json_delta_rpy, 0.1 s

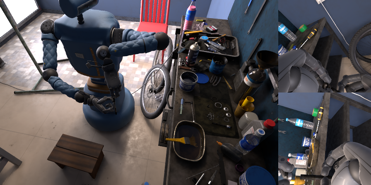R 502 311 84, -42 88 22, 77 47 -43, 0, tips 17 36 108, 24 52 109, 6 45 63, -14 43 56. L 502 305 161, 0 0 -100, -78 -63 0, 8, tips 17 -34 123, 25 -59 124, 6 -59 124, -14 -42 56. Camera 1057 563 876, -63 -13 -76, -20 98 0

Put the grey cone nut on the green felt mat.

{"left": {"position": {"x": -5.6, "y": 14.1, "z": 4.6}, "rotation": {"roll": 0.0, "pitch": 0.0, "yaw": 1.2}, "grip": 0.00}}
